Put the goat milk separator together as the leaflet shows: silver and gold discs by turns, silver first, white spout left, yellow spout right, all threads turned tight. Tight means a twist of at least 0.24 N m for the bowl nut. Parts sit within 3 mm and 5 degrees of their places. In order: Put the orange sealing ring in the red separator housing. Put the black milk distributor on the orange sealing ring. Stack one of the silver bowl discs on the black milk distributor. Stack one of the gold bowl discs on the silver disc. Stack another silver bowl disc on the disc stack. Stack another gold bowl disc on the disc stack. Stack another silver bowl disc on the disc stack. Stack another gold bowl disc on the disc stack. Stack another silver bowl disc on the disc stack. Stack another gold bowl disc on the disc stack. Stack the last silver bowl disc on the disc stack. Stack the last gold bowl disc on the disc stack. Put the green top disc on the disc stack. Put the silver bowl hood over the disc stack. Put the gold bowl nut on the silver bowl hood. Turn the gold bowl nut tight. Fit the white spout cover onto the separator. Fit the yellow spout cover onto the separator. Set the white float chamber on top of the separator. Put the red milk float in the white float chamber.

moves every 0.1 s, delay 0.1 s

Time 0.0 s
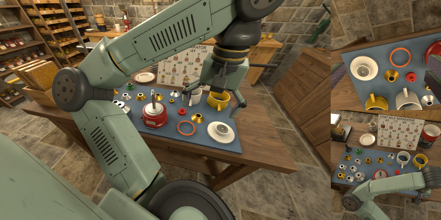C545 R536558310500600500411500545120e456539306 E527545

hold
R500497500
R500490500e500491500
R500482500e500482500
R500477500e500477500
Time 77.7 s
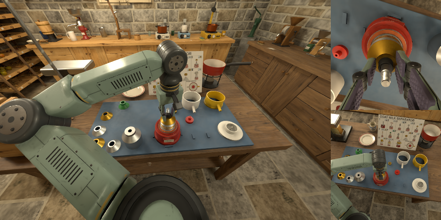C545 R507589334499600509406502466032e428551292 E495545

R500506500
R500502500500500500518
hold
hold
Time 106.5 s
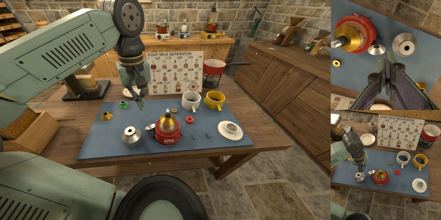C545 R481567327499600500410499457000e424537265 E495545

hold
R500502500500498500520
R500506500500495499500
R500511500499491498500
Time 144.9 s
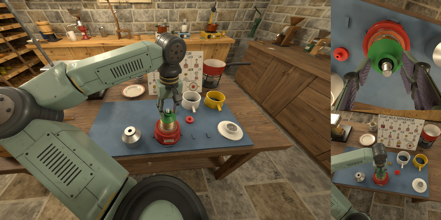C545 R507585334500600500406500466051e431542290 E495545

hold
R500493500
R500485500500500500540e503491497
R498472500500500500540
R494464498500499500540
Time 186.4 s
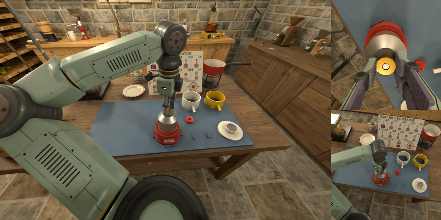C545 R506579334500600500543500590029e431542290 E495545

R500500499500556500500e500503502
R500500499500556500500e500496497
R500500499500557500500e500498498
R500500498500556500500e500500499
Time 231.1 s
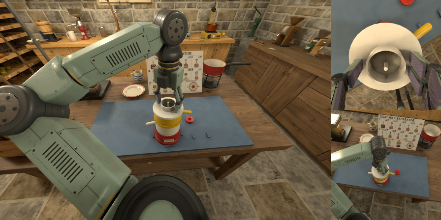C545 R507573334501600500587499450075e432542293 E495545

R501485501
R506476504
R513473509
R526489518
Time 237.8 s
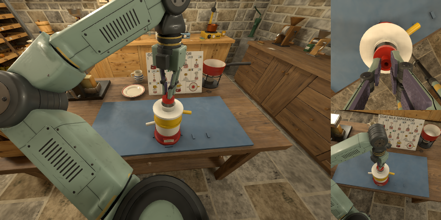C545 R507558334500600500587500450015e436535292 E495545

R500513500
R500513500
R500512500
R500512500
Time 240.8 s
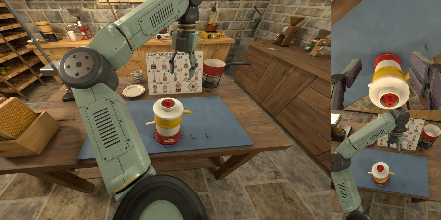C545 R522556368500600498587499450080e460532313 E495545

hold
hold
hold
hold
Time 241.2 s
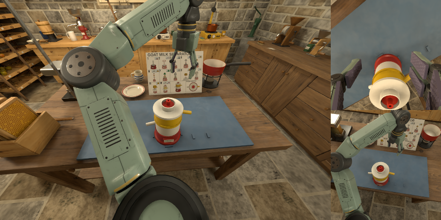C545 R522556368500600499587499450080e461532314 E495545

hold
hold
hold
hold
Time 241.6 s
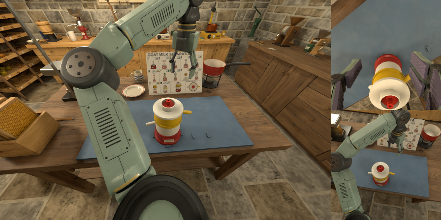C545 R522556368500600499587499450080e461532314 E495545

hold
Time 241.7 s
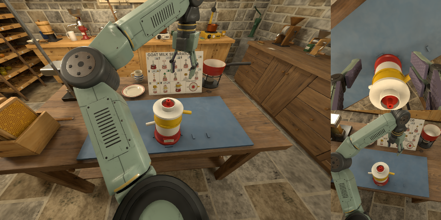C545 R522556368500600499587499450080e461532314 E495545

hold
hold
hold
hold
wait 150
done
